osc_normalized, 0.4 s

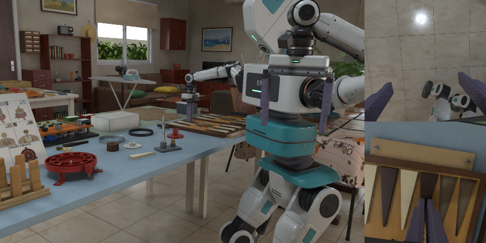R 78 -784 35, 1 0 -100, -87 -49 0, 5. L 359 423 269, 0 -1 -100, 56 -83 1, 128. Base. Camera 923 1039 427, -39 -90 -20, -92 39 3

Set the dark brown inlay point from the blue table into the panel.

[0.001, 0.006, 0.156, 0.000, 0.000, 0.000, 0.88, 0.000, 0.000, 0.000, 0.000, 0.000, 0.000, -1.00, 0.000, 0.000, 0.000]
